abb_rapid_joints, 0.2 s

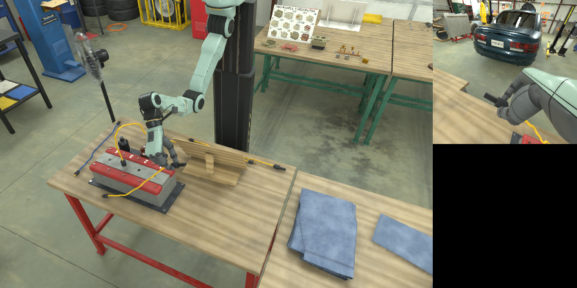R joints 4 42 85 28 -93 12, 775 90 339, -10 47 -88, 99 8 -7, 7, tips 19 38 148, 21 74 150, 8 54 76, -13 52 68. Torso joints 750. Base. Camera 1439 591 1186, -67 -31 -67, -41 91 -2
MoveAbsJ [4.3,42.4,85.0,27.6,-93.4,12.0], vmax, fine, tool0;
g_MoveTo 7.0;
Set_thumb [19.2,37.8,148.2];
Set_index [20.9,74.3,149.6];
Set_middle [8.1,53.6,76.0];
Set_ring [-13.3,51.9,67.6];
Set_torso [750.3];
Set_base [0.0,0.0,0.0];

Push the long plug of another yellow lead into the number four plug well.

MoveAbsJ [6.2,45.3,89.0,32.4,-97.8,16.8], vmax, fine, tool0;
g_MoveTo 0.0;
Set_thumb [23.6,72.3,133.7];
Set_index [27.1,42.0,134.6];
Set_middle [8.1,53.6,75.9];
Set_ring [-13.3,52.0,67.6];
